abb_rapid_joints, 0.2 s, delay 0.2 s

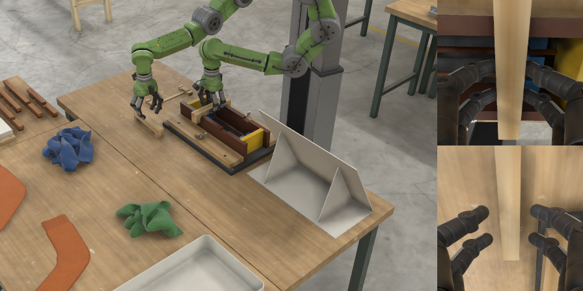R joints -13 26 25 36 147 105 -33, 595 -80 81, -1 0 -100, -97 -22 0, 44, tips 19 -30 146, 18 30 146, -18 30 146, -18 -30 147. L joints -32 -25 47 80 135 127 -88, 363 23 100, 0 0 -100, 26 -97 0, 24, tips 18 20 145, 18 -20 145, -18 -20 145, -18 20 145. Torso joints 831. Base. Camera 1127 1676 1273, -35 -72 -60, -90 43 1
T_ROB_R: MoveAbsJ [-12.8,25.5,25.4,35.8,147.0,105.1,-33.2], vmax, fine, tool0;
T_ROB_R: g_MoveTo 44.0;
T_ROB_R: Set_thumb [18.5,-30.2,146.1];
T_ROB_R: Set_index [18.4,29.9,146.5];
T_ROB_R: Set_middle [-18.4,29.7,146.3];
T_ROB_R: Set_ring [-18.4,-29.5,146.7];
T_ROB_L: MoveAbsJ [-31.8,-25.4,47.4,80.0,134.7,127.3,-88.3], vmax, fine, tool0;
T_ROB_L: g_MoveTo 23.6;
T_ROB_L: Set_thumb [18.2,19.8,145.2];
T_ROB_L: Set_index [18.4,-19.8,145.5];
T_ROB_L: Set_middle [-18.4,-19.6,145.3];
T_ROB_L: Set_ring [-18.4,19.9,145.2];
Set_torso [831.1];
Set_base [0.0,0.0,0.0];

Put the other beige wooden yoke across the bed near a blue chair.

T_ROB_R: MoveAbsJ [-12.8,30.8,16.6,32.0,151.5,95.1,-28.8], vmax, fine, tool0;
T_ROB_R: g_MoveTo 44.2;
T_ROB_R: Set_index [18.4,30.0,146.4];
T_ROB_R: Set_middle [-18.4,29.8,146.3];
T_ROB_R: Set_ring [-18.4,-29.9,146.8];
T_ROB_L: MoveAbsJ [-31.9,-25.4,47.3,80.1,134.8,127.2,-88.2], vmax, fine, tool0;
T_ROB_L: g_MoveTo 8.7;
T_ROB_L: Set_thumb [18.4,-0.7,136.1];
T_ROB_L: Set_index [18.4,9.4,132.1];
T_ROB_L: Set_middle [-18.4,11.3,130.4];
T_ROB_L: Set_ring [-18.4,-10.4,131.0];
